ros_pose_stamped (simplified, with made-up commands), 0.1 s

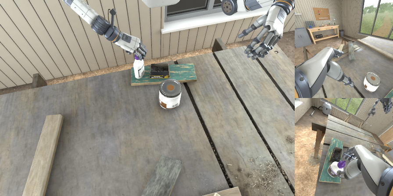R 291 -193 906, -13 14 -98, 42 91 8, 50, tips 15 14 125, 21 79 126, 4 79 125, -12 80 121, -28 82 109. L 555 156 1108, -3 -64 -77, -91 33 -24, 96, tips 15 12 123, 21 -106 124, 4 -106 125, -13 -107 122, -28 -104 102. Camera 982 -259 1572, -53 8 -84, 22 97 -5
right_pose: {position: {x: 0.2915, y: -0.1932, z: 0.9060}, orientation: {x: -0.209, y: -0.973, z: -0.056, w: 0.079}}
right_gripper: {position: 0.0501}
right_thumb: {thumb_x: 0.0151, thumb_y: 0.0142, thumb_z: 0.1246}
right_index: {index_x: 0.0210, index_y: 0.0791, index_z: 0.1257}
right_middle: {middle_x: 0.0035, middle_y: 0.0793, middle_z: 0.1254}
right_ring: {ring_x: -0.0122, ring_y: 0.0796, ring_z: 0.1213}
right_little: {little_x: -0.0276, little_y: 0.0818, little_z: 0.1093}
left_pose: {position: {x: 0.5552, y: 0.1561, z: 1.1082}, orientation: {x: 0.507, y: -0.791, z: 0.280, w: 0.196}}
left_gripper: {position: 0.0960}
left_thumb: {thumb_x: 0.0151, thumb_y: 0.0120, thumb_z: 0.1231}
left_index: {index_x: 0.0211, index_y: -0.1057, index_z: 0.1242}
left_middle: {middle_x: 0.0040, middle_y: -0.1062, middle_z: 0.1253}
left_ring: {ring_x: -0.0125, ring_y: -0.1069, ring_z: 0.1215}
left_little: {little_x: -0.0282, little_y: -0.1044, little_z: 0.1022}

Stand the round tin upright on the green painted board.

right_pose: {position: {x: 0.3002, y: -0.2115, z: 0.9444}, orientation: {x: -0.207, y: -0.974, z: -0.056, w: 0.079}}
right_gripper: {position: 0.0504}
right_thumb: {thumb_x: 0.0151, thumb_y: 0.0138, thumb_z: 0.1246}
right_index: {index_x: 0.0211, index_y: 0.0794, index_z: 0.1259}
right_middle: {middle_x: 0.0036, middle_y: 0.0802, middle_z: 0.1254}
right_ring: {ring_x: -0.0122, ring_y: 0.0798, ring_z: 0.1213}
right_little: {little_x: -0.0279, little_y: 0.0818, little_z: 0.1093}
left_pose: {position: {x: 0.5437, y: 0.1387, z: 1.0622}, orientation: {x: 0.516, y: -0.762, z: 0.309, w: 0.239}}
